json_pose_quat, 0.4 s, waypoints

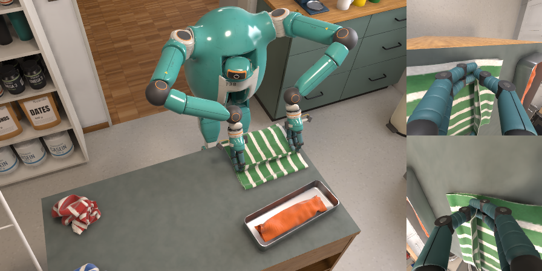R 507 -148 894, 45 -1 -89, -89 1 -45, 0, tips 0 -3 145, 12 -1 145, -12 5 148. L 495 120 894, 46 0 -89, 89 -1 46, 0, tips 0 6 145, 12 -3 146, -12 -5 146. Base. Camera 1281 -576 2101, -62 22 -76, 34 94 -1
{"right": {"position": [0.507, -0.148, 0.894], "rotation": [0.163, -0.684, 0.691, -0.166], "gripper": 0.000, "thumb": [0.000, -0.003, 0.145], "index": [0.012, -0.001, 0.145], "middle": [-0.012, 0.005, 0.148]}, "left": {"position": [0.495, 0.120, 0.894], "rotation": [0.166, 0.690, 0.683, 0.170], "gripper": 0.000, "thumb": [0.000, 0.006, 0.145], "index": [0.012, -0.003, 0.146], "middle": [-0.012, -0.005, 0.146]}, "base": [0.000, 0.000, 0.000]}

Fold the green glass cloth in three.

{"right": {"position": [0.503, -0.148, 0.891], "rotation": [0.172, -0.679, 0.692, -0.176], "gripper": 0.001, "thumb": [0.000, 0.022, 0.129], "index": [0.012, -0.016, 0.136], "middle": [-0.012, -0.018, 0.134]}, "left": {"position": [0.492, 0.120, 0.890], "rotation": [0.174, 0.691, 0.679, 0.175], "thumb": [0.000, -0.020, 0.129], "index": [0.012, 0.015, 0.136], "middle": [-0.012, 0.015, 0.135]}}
